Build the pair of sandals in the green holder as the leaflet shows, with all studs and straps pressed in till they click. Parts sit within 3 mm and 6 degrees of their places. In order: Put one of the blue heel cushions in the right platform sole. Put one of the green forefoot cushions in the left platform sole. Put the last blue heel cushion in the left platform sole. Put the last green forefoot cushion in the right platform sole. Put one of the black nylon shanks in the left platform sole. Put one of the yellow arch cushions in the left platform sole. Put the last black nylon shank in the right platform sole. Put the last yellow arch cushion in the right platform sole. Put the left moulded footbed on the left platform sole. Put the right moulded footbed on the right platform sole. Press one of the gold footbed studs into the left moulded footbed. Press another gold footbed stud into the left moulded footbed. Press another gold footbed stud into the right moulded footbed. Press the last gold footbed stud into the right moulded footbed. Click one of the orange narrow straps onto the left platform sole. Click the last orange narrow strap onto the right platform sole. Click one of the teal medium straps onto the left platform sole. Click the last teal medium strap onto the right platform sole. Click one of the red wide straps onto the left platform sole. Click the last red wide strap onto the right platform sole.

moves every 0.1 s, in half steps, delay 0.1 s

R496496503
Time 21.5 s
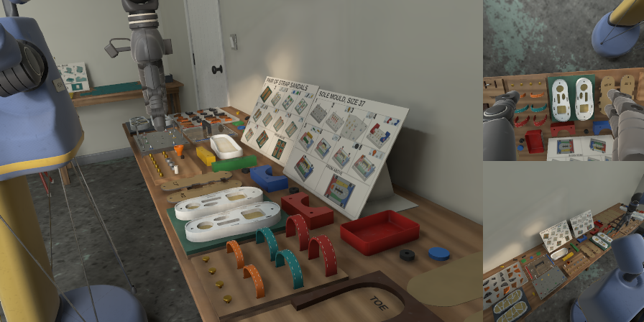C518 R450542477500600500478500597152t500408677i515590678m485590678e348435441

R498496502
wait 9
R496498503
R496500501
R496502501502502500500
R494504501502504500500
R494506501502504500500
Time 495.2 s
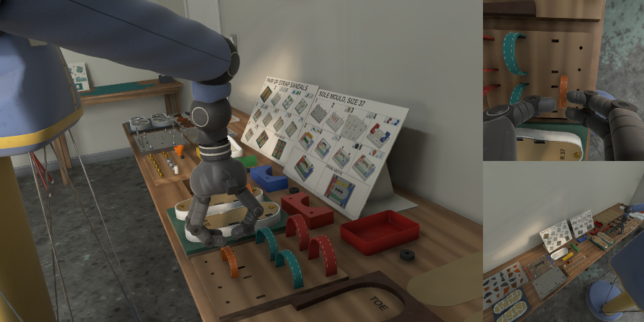C518 R482603440500600500405500469014t500477659i515513660m485513660e433479353

Rt500506500i500501500m500501500
Rt500502499i500499500m500500499
Rt500504498i500496499m500497499
Rt500501500i500499500m500499500
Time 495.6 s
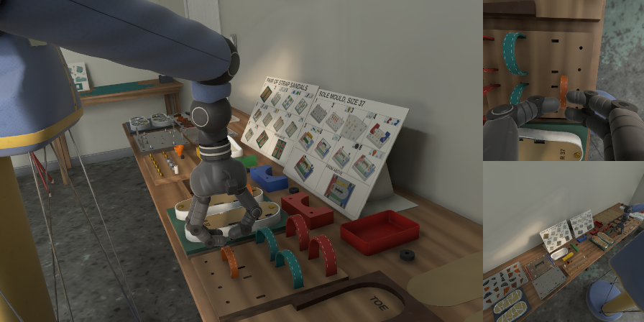C518 R482603440500600500405500469008t500483658i515513660m485513660e433479353

Rt500504499i500498499m500498499
Rt500500501i500502501m500502501
R498496502t500500501
hold
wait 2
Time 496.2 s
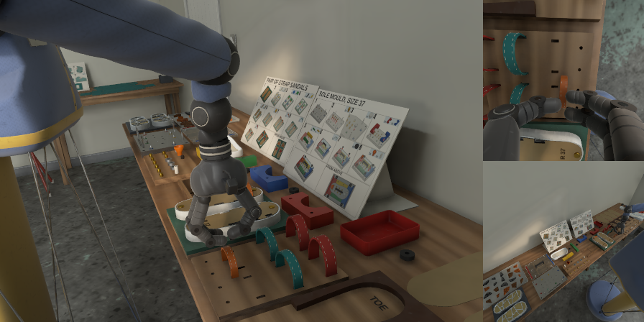C518 R483603440500600500405500469005t500485658i515513660m485513660e433479353

R496500503i500501500
R496504503
R496508503
R496508503
R496508503
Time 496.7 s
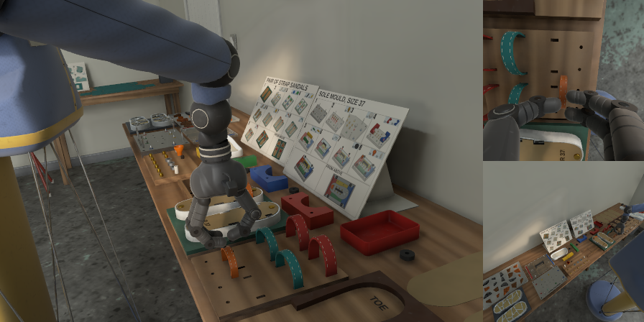C518 R482604440500600500405500469006t500485659i515513660m485513660e434479353

R496508503
R498510502
R498508502
R498504502
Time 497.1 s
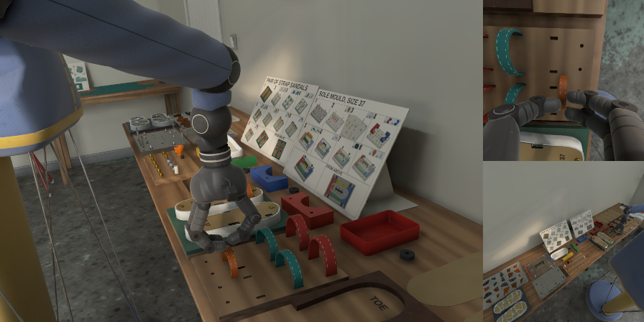C518 R482606440500600500405500469006t500485659i515514660m485513660e434481353

R498502502
R498502502
R498502502
R498500502
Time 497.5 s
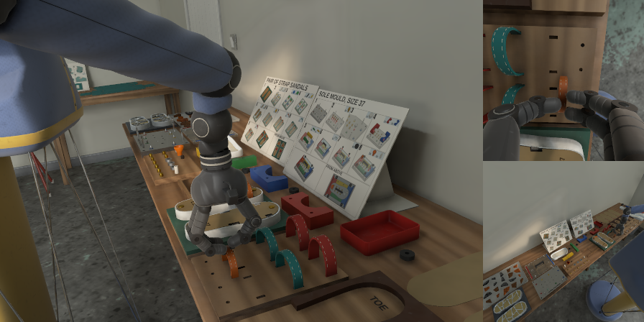C518 R482608440500600500405500469006t500485659i515514660m485513660e434481353

R498500502
R496502503
R498496502
hold
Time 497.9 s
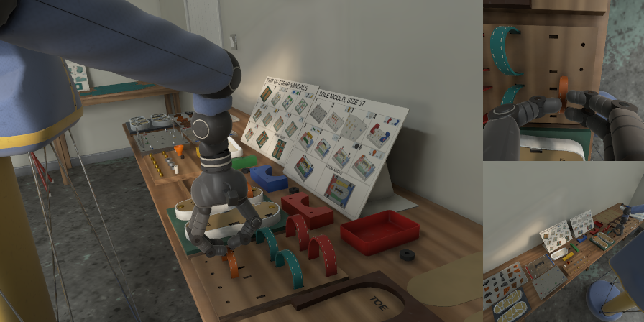C518 R482608440500600500405500469005t500485658i515514660m485513660e435482353

hold
hold
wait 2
R498486502t500497500i500502500m500503500
R498474502t500492500i500507500m500508500
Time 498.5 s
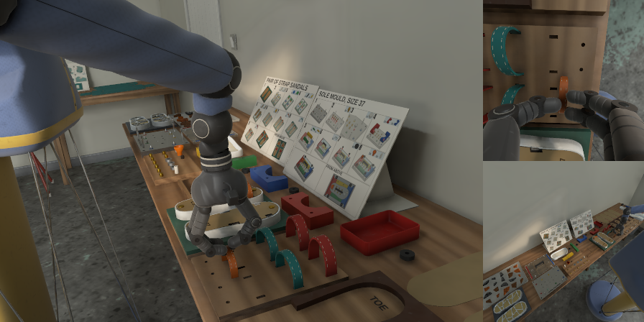C518 R482608440500600500405500469006t500485658i515514660m485513660e434481353

R498478502t500493500i500507500
hold
R498498500498500502500
hold
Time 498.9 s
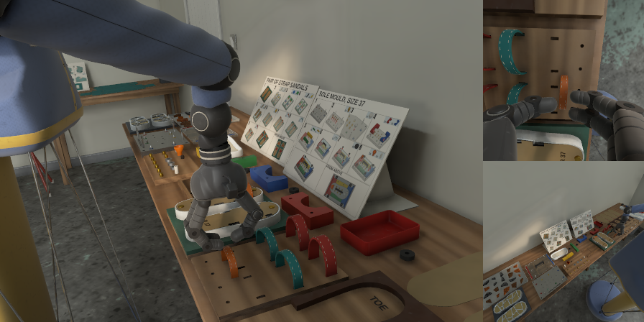C518 R482605441500600500405500469020t500478658i515520660m485520660e434480353

R498498502500500500500
hold
hold
R496506503
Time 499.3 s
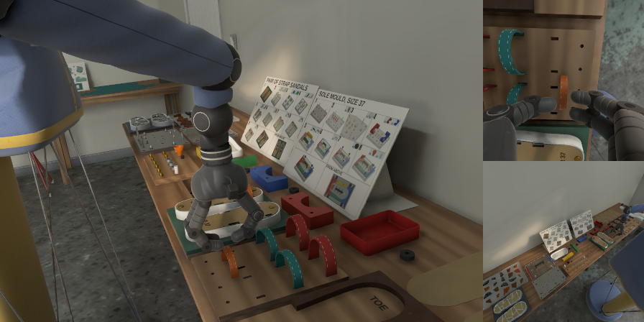C518 R482605440500600500405500469021t500477658i515521660m485521660e434480353

R496516503
R498518502
R498512500
R498506500
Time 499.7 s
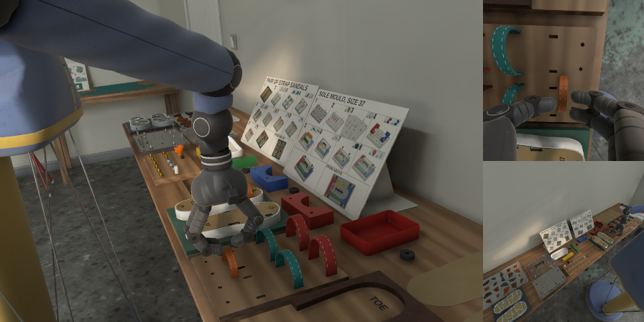C518 R482608441500600500405500469021t500477658i515521660m485521660e435482354

hold
hold
hold
Rt500506500i500495500m500495500
R499496504502500498500
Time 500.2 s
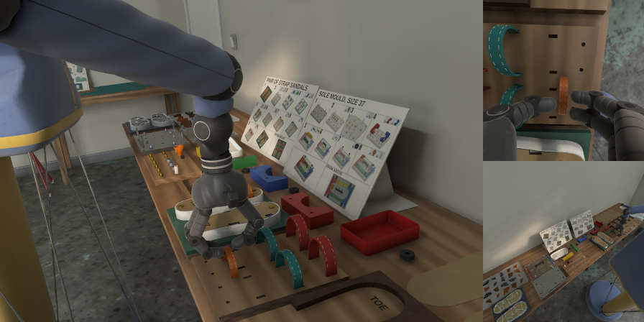C518 R482609440500600500405500469021t500477658i515521660m485521660e435482354

Ri500495500m500495500
Rt500503500i500495500m500495500
Rt500503500i500495500m500495500
Rt500503500i500495500m500495500
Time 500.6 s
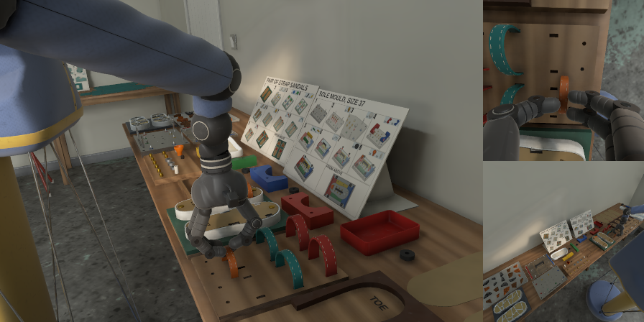C518 R482609441501600501405501469009t500483659i515515660m485515660e434482353

Rt500500499i500499499m500499499
Rt500504497i500497497m500496497
Rt500507495i500494496m500494496
Rt500508495i500493496m500493496
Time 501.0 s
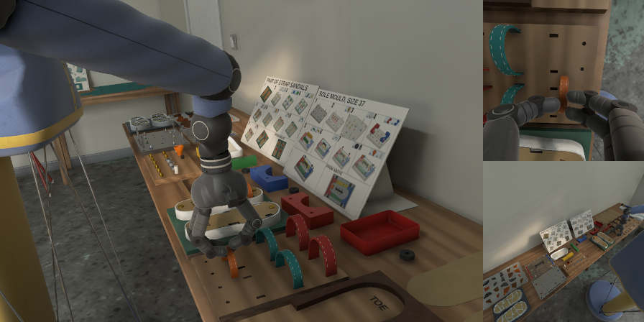C518 R482609441501600501405501469008t500483659i515514660m485514660e434482353

Rt500509495i500492496m500492496
hold
R498494500
R498482500
R499466504
R503446514
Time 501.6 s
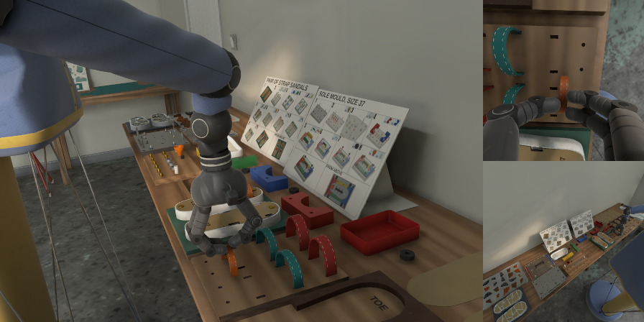C518 R482607440501600501405501469008t500484659i515514660m485514660e434482353

R509432527e516472511
R523440557498498500500e548472530
R534458583
R539478599500498502500
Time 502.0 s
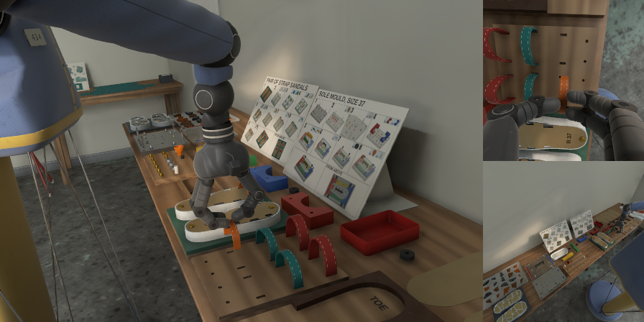C518 R486595449501600501405501468008t500484659i515514660m485514660e438477356

R541492600500498502500
R541496602500498500500e589466585
R539498603e585462588
R539494601500498498500e575484586
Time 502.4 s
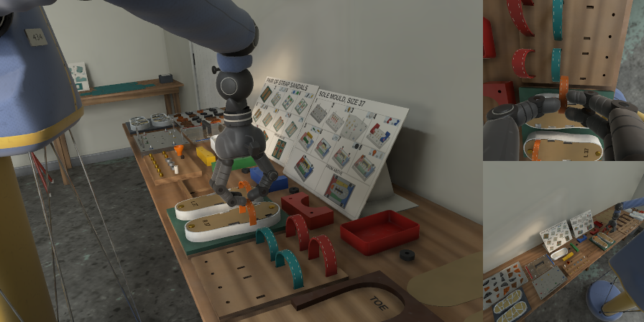C518 R495594470500600500406500467008t500484659i515514660m485514660e457474373

R534500595e561506576
R531504578502498498500e546508561
R521512557
R512512532
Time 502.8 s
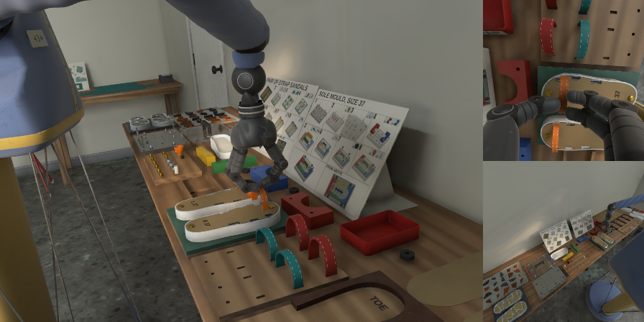C518 R502595488500600500406500466008t500484659i515514660m485514660e472472391

R501520514
R498512502
hold
hold
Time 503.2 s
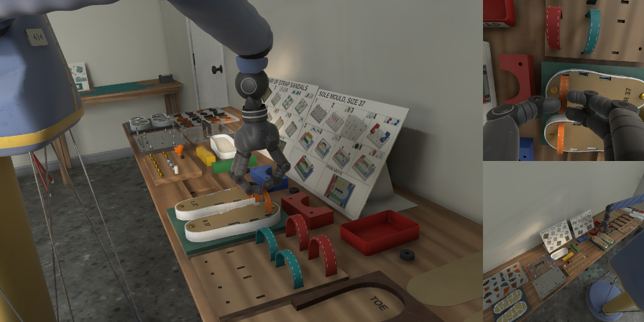C518 R503598491501600501406501466008t500484659i515514660m485514660e474474394

hold
R498498502500500500500
R498498500
R496500501
R496500501
R496502501
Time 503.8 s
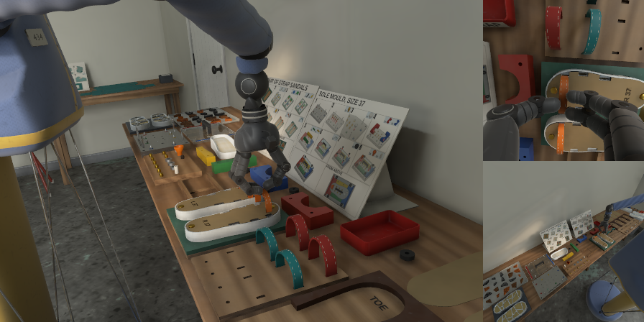C518 R503599491501600501406501466008t500484659i515514660m485514660e474474394

R498504500
R498506500
R498508502
R498508502
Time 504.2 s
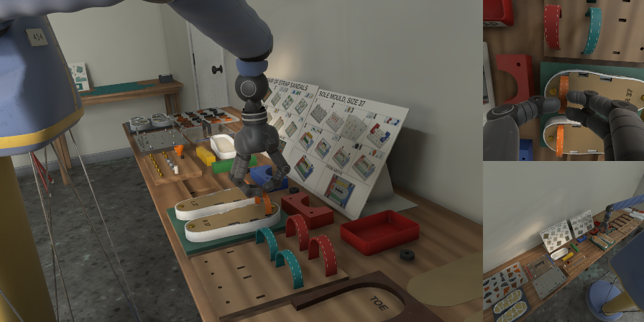C518 R503600490501600501406501466008t500484659i515514660m485514660e474475394

R496506503
R496506503
R496506503
R498506500
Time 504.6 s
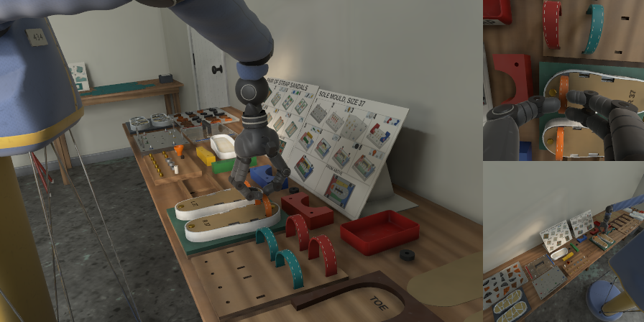C518 R503602491501600501406501466008t500484659i515514660m485514660e474477394

hold
hold
hold
R498498502t500512493i500490495m500490495
R498502502t500513492i500489494m500489494
